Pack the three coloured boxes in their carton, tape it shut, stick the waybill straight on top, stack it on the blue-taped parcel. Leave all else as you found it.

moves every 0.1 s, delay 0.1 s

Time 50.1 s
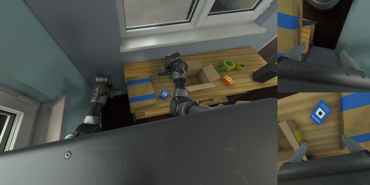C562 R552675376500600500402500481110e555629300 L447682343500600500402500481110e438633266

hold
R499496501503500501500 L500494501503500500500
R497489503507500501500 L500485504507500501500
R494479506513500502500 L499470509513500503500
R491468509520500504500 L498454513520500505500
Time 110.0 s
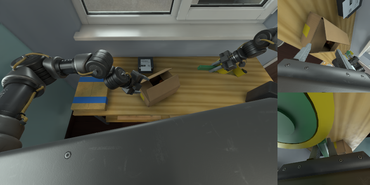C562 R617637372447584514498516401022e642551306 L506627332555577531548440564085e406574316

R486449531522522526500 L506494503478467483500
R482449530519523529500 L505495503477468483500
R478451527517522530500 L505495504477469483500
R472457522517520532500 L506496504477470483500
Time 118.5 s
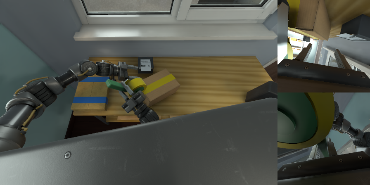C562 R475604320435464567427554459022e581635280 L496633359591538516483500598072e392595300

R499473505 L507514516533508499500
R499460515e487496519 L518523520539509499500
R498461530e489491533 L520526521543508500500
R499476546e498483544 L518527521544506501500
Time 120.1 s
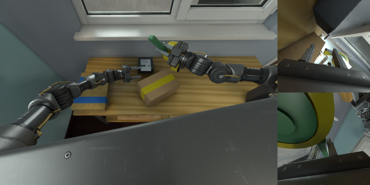C562 R527591369421508560454556432022e639570304 L503648372595516527500413550056e409603302

R564510519487495485500
R563511517487495485500
R563513516487495485500
R563515514487494484500
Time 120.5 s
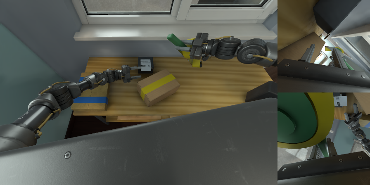C562 R554595377421535550470549418022e647555294 L503648372595516527500413550056e409603302

R563519512487494484500
R562523509487495484500
R559529505487495485500e491494522
R557534500487495484500
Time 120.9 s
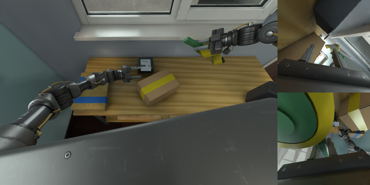C562 R581603382428560535485535408022e647552296 L503648372595516527500414550056e409603302

R554540494487495484500
R547547487487494483500
R540553482488494483500
R535556478488494483500
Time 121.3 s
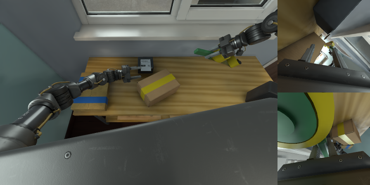C562 R604619379440578516497518402022e642551306 L503648372595516527500414550056e409603302

R530558475490495485500
R524558474493495489500
R517556478496496492500
R510553486498498495500
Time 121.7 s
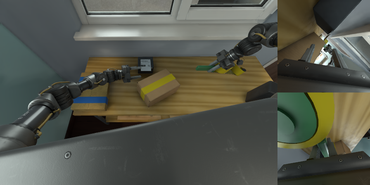C562 R617643369454589500505503400022e636557313 L503648372595516527500414550056e409603302

R504544494
R502534498
R501525500
R500518500
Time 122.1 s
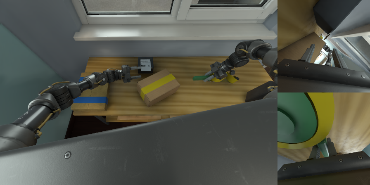C562 R620662366456590497507500400022e632567316 L503648372595516527500414550056e409603302

R500511500500500499534
R500505500
hold
hold
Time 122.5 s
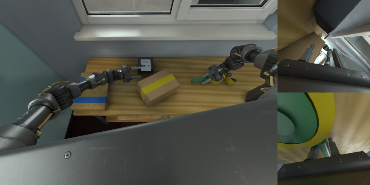C562 R620668366457590497507500400037e629570318 L503647372595516527500413550056e409603302

hold
hold
hold
hold
R500492500 L503500505
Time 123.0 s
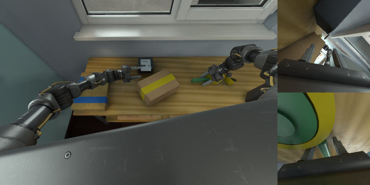C562 R620668366457590497507500400056e629570318 L503648372595516527500413550056e409603302

R500483500 L507501510
R500471500 L511501515
R498464499501498500460 L513502517
R487459498503491500460 L512501516500499500500
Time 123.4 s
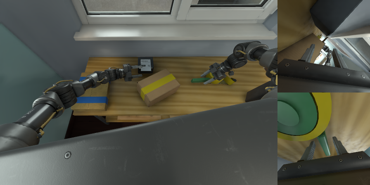C562 R620662366457590497507500400056e632566316 L505648376595516527500414550056e415602304

R473461497506481500460e511474491 L509501512500499500460
R458468495510470501500 L504500507500499500460
R448474493513463502460 L500500503500500500460
R445478493514460502473 L499496500500500500460
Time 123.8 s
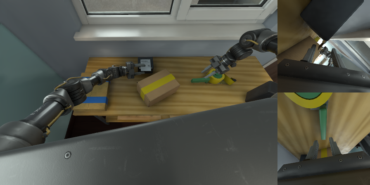C562 R609646365458591495533510406027e637556312 L509648381595515528499414550042e425601307

R444479493514459503500 L500490498500500500473
R443479493514459504500 L500487497
R444479493513460504500 L499485496501500500500
R444478493513459505500 L499481497504500500500
